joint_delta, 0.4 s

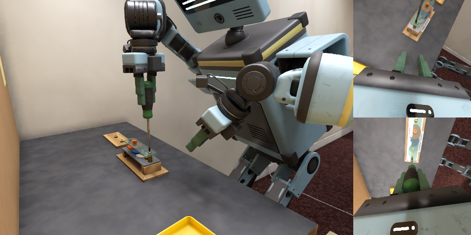R joints 156 -5 -110 72 -50 82 129, 486 76 222, 1 -1 -100, -88 -48 0, 29. L joints 98 80 -64 139 -87 54 -3, 409 209 126, 32 -58 -75, -87 -49 1, 30. Torso joints 361. Base. Camera 658 642 322, -41 -88 -25, -91 42 -2

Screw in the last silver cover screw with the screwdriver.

R490507526498478518290472 L501500501500501500499500 B500500500
